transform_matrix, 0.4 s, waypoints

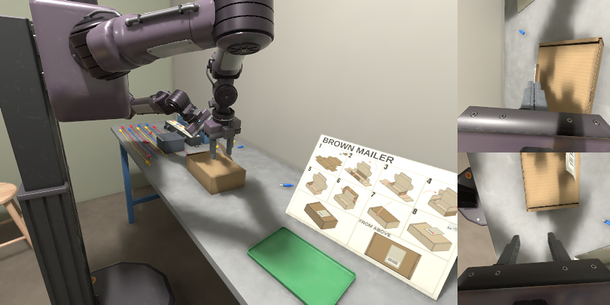R 394 -171 993, 9 14 -99, 100 1 9, 50. L 453 -18 982, 67 -22 -71, -73 -2 -68, 0. Base. Camera 25 -813 1303, 49 79 -38, 86 -50 7
right matrix: -0.027 0.996 0.086 0.394 0.989 0.015 0.145 -0.171 0.143 0.089 -0.986 0.993; gripper: 0.050
left matrix: -0.137 -0.734 0.665 0.453 -0.975 -0.020 -0.223 -0.018 0.177 -0.679 -0.712 0.982; gripper: 0.000
base: 0.000 0.000 0.000

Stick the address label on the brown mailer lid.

right matrix: -0.027 0.996 0.087 0.394 0.990 0.015 0.143 -0.171 0.141 0.090 -0.986 0.993
left matrix: -0.137 -0.734 0.666 0.444 -0.975 -0.020 -0.223 -0.019 0.177 -0.679 -0.712 0.962
